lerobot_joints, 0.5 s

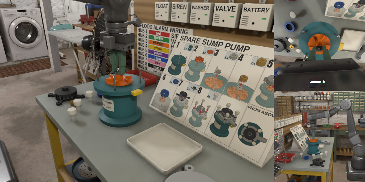R joints 8 24 76 0 79 -20, 524 -130 175, 0 0 -100, 21 -98 0, 21. Torso joints 382. Base. Camera 156 -691 396, 57 72 -41, 78 -62 -1
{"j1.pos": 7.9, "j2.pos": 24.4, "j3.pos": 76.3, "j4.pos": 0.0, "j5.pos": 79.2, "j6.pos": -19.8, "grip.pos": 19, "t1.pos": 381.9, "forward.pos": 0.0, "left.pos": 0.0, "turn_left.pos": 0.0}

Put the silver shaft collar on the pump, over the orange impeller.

{"j1.pos": 7.9, "j2.pos": 24.4, "j3.pos": 76.3, "j4.pos": 0.1, "j5.pos": 79.2, "j6.pos": -19.8, "grip.pos": 30, "t1.pos": 381.8, "forward.pos": 0.0, "left.pos": -0.1, "turn_left.pos": 0.0}
